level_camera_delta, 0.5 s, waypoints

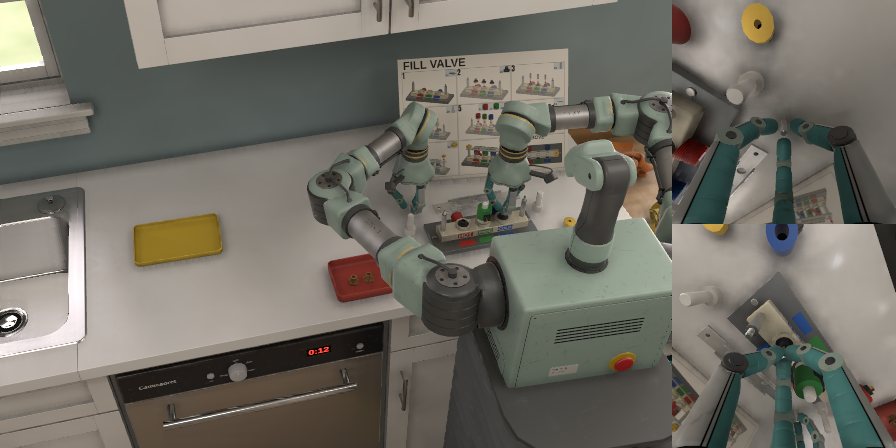R 361 1238 1356, 0 100 0, -81 0 -59, 3, tips 0 -9 146, 9 5 146, -8 4 146. L 156 1282 1416, 0 100 0, -99 0 16, 17, tips 0 17 147, 14 -8 147, -14 -8 146. Base. Camera 1312, -1 69 73, 100 2 0

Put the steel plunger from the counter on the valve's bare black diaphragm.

R500499499500500500504t500498500i502501500m498501500 L500501499500500500485t500490500i493504500m506504500 B500500500
